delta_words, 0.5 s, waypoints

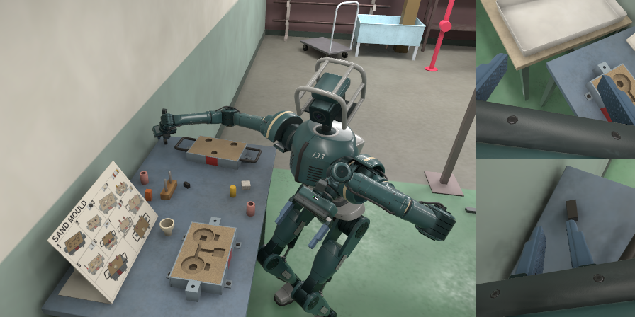R -391 991 1680, -31 75 59, 89 1 45, 26. L 162 742 742, -61 57 -54, -66 0 75, 110. Base. Camera 1067, 0 56 83, 100 -1 0

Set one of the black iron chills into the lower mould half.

R right 7 down 7 away 25 cw 3 L right 0
